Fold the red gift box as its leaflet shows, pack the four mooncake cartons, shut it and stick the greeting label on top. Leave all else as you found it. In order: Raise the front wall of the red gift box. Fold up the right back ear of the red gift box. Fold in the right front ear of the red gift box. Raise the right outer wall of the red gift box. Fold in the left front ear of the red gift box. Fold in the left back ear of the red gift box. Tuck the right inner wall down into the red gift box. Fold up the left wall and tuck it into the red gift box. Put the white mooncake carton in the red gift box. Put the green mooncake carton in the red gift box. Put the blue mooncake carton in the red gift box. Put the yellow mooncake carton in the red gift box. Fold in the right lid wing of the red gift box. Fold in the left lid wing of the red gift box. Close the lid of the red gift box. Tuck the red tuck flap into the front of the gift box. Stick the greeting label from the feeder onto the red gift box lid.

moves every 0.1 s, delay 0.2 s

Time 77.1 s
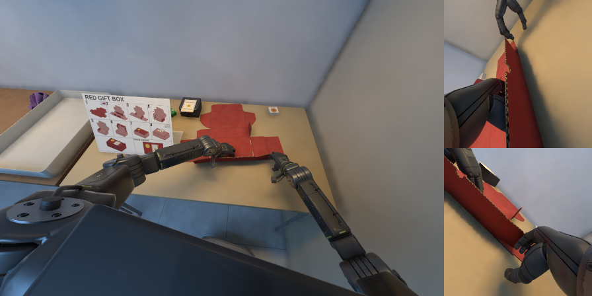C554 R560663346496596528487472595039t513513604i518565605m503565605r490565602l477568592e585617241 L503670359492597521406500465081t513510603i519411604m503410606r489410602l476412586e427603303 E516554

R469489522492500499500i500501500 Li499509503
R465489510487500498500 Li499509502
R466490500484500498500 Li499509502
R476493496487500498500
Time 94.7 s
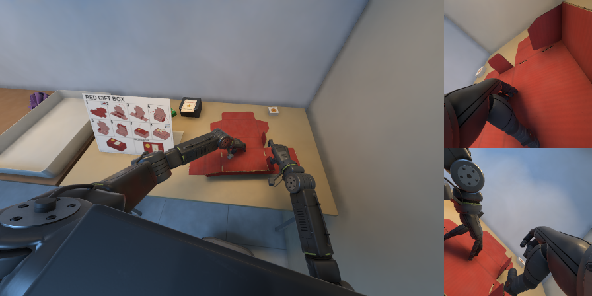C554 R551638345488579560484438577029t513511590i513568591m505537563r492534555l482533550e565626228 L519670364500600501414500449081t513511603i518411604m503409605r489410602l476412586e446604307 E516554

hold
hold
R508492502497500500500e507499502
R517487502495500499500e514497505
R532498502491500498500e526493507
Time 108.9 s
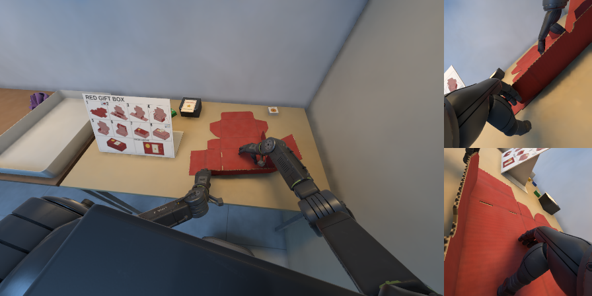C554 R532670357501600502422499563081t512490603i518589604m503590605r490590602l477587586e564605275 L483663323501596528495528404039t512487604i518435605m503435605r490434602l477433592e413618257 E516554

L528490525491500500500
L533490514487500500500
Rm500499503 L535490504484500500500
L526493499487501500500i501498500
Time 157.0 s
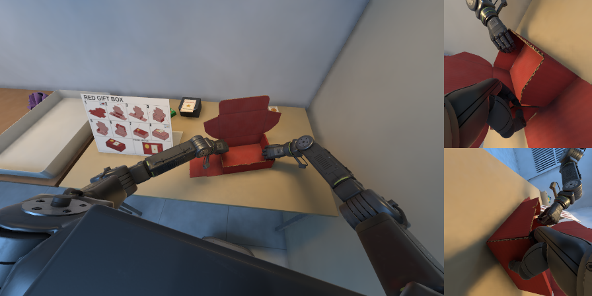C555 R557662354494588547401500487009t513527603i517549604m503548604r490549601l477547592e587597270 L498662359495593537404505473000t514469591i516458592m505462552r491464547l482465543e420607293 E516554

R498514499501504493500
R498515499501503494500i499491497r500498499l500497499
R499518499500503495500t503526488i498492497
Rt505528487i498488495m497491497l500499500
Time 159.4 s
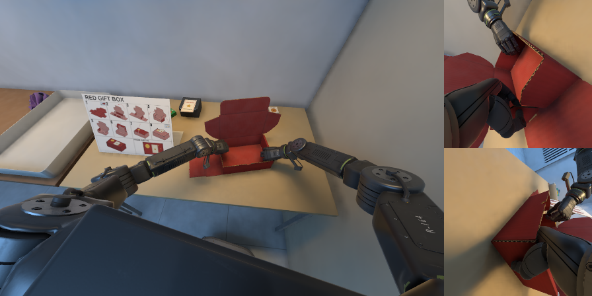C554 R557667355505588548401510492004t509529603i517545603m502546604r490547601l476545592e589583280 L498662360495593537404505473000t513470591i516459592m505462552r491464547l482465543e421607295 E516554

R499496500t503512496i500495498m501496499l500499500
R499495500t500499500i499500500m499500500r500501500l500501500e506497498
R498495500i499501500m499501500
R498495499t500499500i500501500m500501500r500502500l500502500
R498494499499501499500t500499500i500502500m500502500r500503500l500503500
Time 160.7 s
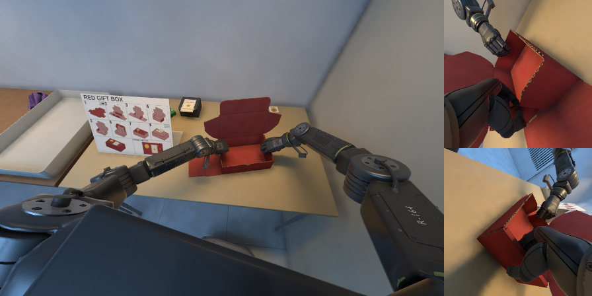C555 R557657358499596529401502490026t512519604i518558605m502558605r490557602l477560592e581579285 L498662359494593537404505472000t513470591i516459592m506462552r491464547l482465543e420607293 E516554

R488478496
R483489495
R486502496
R491511497
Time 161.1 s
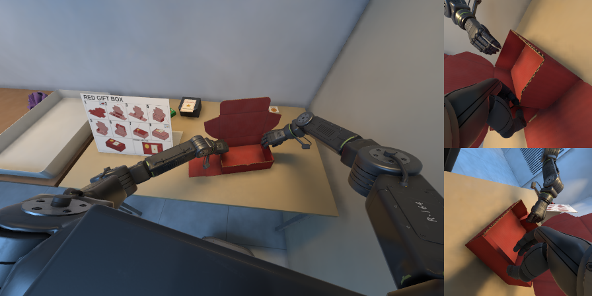C555 R555647358498597524401500489027t512520604i517559605m503559605r490559602l477561592e584574286 L498662359494593537404505473000t514470591i516459592m506462552r491464547l482465543e420607293 E516554

R496514498
R499512498
R499510498
R500509498
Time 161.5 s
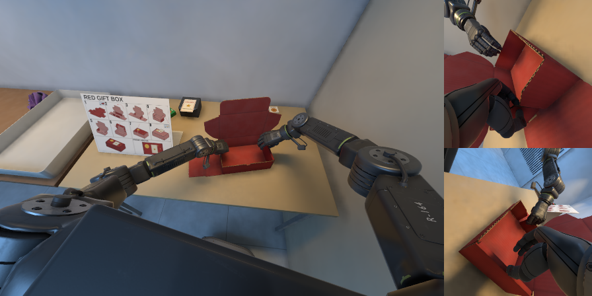C555 R552649358498597524401500489027t512520604i517559605m503559605r490559602l477561592e583575286 L498662359494593537404505473000t514470591i516459592m506462552r491464547l482465543e420607293 E516554

R500510498
Rt502501501
R500509499
Rt503500502
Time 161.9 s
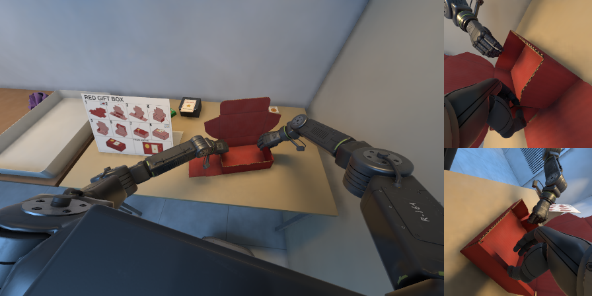C554 R552651359498597525401501489027t511520604i517559605m503559605r490559602l477561592e581576287 L498662359494593537404505473000t514470591i516459592m505462552r491464547l482465543e420607294 E516554

Rt504500502
hold
R500505499t504492501i500507500m500506500r500506500l500507500 Lt503490494i502509493
R500497499t505484501i500512501m500512500r500511500l500512500 Lt499500500i500501500
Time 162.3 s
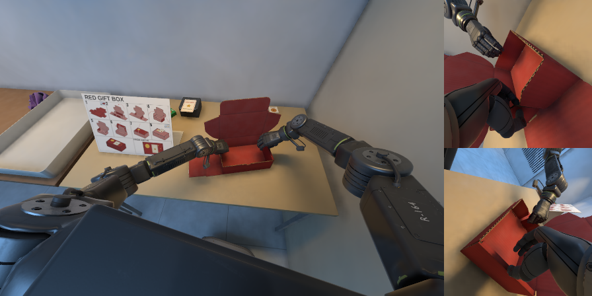C554 R552650359499597525401502490026t511520604i517559605m503559605r490559602l477561592e581576288 L498662360494593537404505473000t514470591i516459592m505462552r491464547l482465543e421607295 E516554

R500489499t505477499i500517500m500515500r500513501l501513499 Lt500501500i500499500
R501481499t505469498i500518500m500517500r500515500l500513497 Lt500502500i500498501
R500477498t500479497i500517499m500518500r500516500l500513496 L499493498498497500500t500502500i500497501
Rt497489498i500512499m500515500r500516499l500511496 L497481495496492499500t500503499i500497500
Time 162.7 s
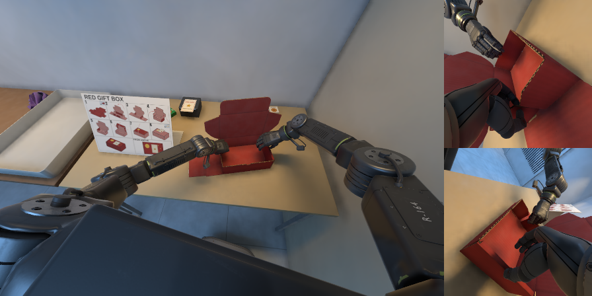C555 R552650358499597524401501489049t515508605i517570606m503569606r490569603l477572592e582575286 L498662359495593537404505473000t514471591i516458592m506462552r491464547l482465543e420607293 E516554

Rt497499500i500507499 L496470494493487497500t500507500i499489499m500501503r500500501l500501503
Rr500506499l499504498 L495464494492484496500t500511500i498485499m500500505r500502505
Rr500502500 L495469495492486497500t499514500i497482499m500500505l500502505
R500499498 L497479497495491498500t499514501i498485500m500500505r500501503
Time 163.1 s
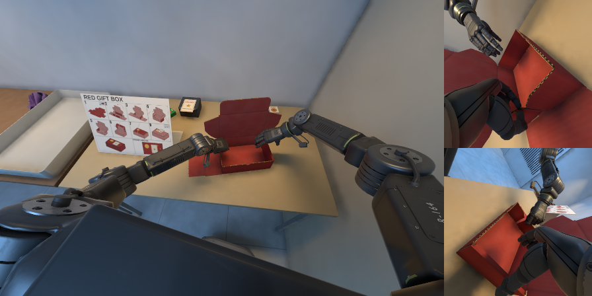C555 R551644358498597524401500489081t514488603i518588605m503588606r490588602l477586587e586572285 L497657358493594533406505466004t514474591i516453592m505462553r491464548l482465543e419607293 E516554

Lt498508500m500501504r500500502l500500502
Lt499502499m500501504r500500502l501500501
Ll501500501
Lt501499499r500500502l501500501
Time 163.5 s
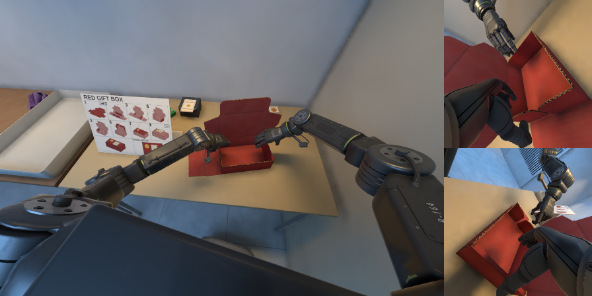C555 R551644358498597524401500489081t513489603i518589604m503589606r490590602l476587586e586572285 L496650357493596526411505454029t513490592i513434592m505463560r491466552l481467548e418606292 E516554

Ll500500501
Ll500500501
L500499498r500500501
L501498497
L501498496
hold
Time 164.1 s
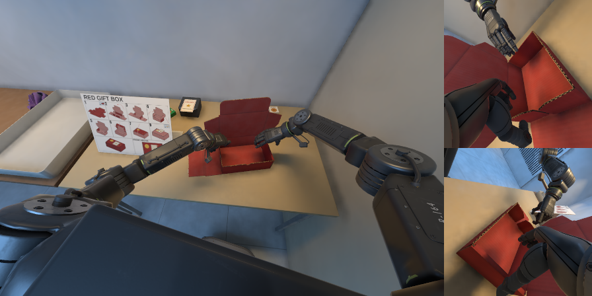C555 R551644358498597524401500489081t513489603i518589604m503589606r490590602l476588586e586572285 L496649357493596525411505454028t513489590i513433592m505464562r491466555l482467550e418606292 E516554

hold
L500499499
hold
hold
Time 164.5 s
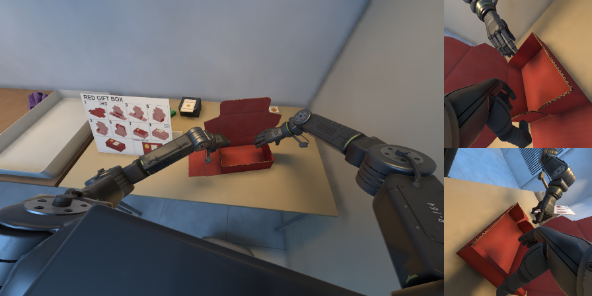C555 R551644358498597524401500489081t513489603i518589604m503589606r490590602l476588586e586572285 L496649356492596525411505454028t513489590i513433592m505464562r491466555l482467550e418606292 E516554

hold
B500499501
R500499499 L500499500500501500500 B499497503
R500499499500501500500 L500499501 B499494505
L500499502500502500500 B499492507
R501499499500502500500 L501499504 B499491508
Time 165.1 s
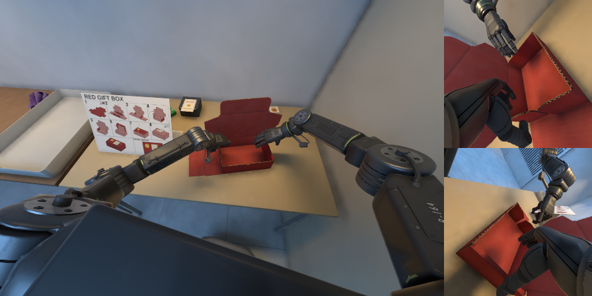C555 R552644358498597524401500489081t513489603i518589604m503589606r490590602l476588586e586572285 L496649356493596525411505454028t513489590i513433592m505464562r491466555l482467550e418606292 E516554

R501500499500503500500 L501499505500502500500 B498490509
R500499499500503500500 L500499505500503500500 B498488511
R500499499500503500500 L500499505500503500500 B498487513
R500499500500503500500 L500499506500504500500 B498486513
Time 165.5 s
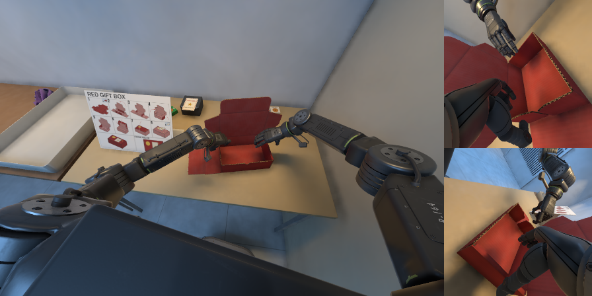C555 R551644358498597524400500492081t513489603i518589604m503589606r490590602l476588586e586572285 L496649358493597525410505456028t513489590i513433592m505464562r491466555l482467550e418606294 E516554

R500499500500504500500 L500499508500504500500 B498485513
R500499500500504500500 L501499508501504500500 B498485514
R501499500500504500500 L501500508501504500500 B498485515
R500499500500504500500 L501499508500504500500 B497484515
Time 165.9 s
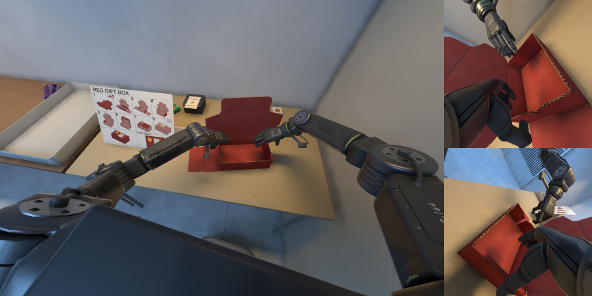C555 R551644358499597524400500495081t513489603i518589604m503589606r490590602l476588586e586572285 L496649360494597525408505460028t513489590i513433592m505464562r491466555l482467550e418604296 E516554

R500499500500504500500 L500500507500504500500 B497484515
R500499499501504501500 L501499507 B498485514
R500499499501504501500 L500499507500503500500 B498486513
R500499500500504500500 L500499508500503500500 B498486512
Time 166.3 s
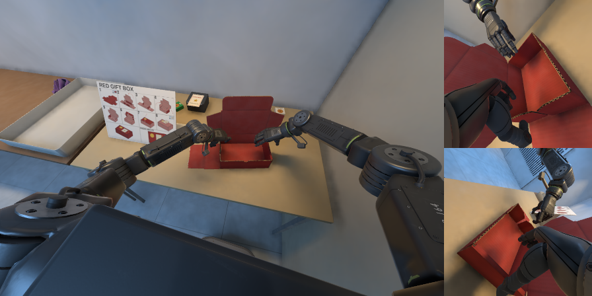C555 R551644359500597524400500500081t513489603i518589604m503589606r490590602l476588586e587571284 L497649363495596526407505464028t513489590i513433592m505464562r491466555l482467550e419603298 E516554

R500499500500503500500 L500499507500504500500 B498487512
R500499500500503500500 L501499505 B498489511
L501499504500503500500 B498491509
R499499499500502500500 L500499503 B499492507
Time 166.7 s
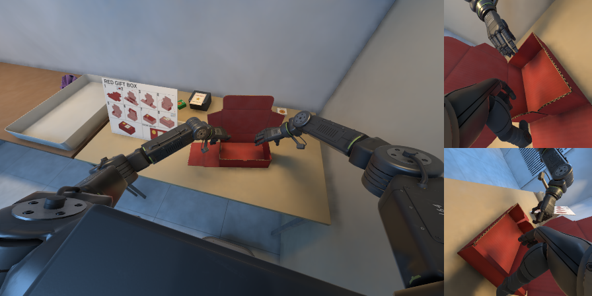C555 R551644359501597524400500504081t513489603i518589604m503589606r490590602l476588586e588571284 L497649366496596526405505468028t513489590i513433592m505464562r491466555l482467550e420602300 E516554

L500499503 B499493506
L500499502500501500500 B499495504
R500499499500501500500 L500499501 B500498502
L500499500
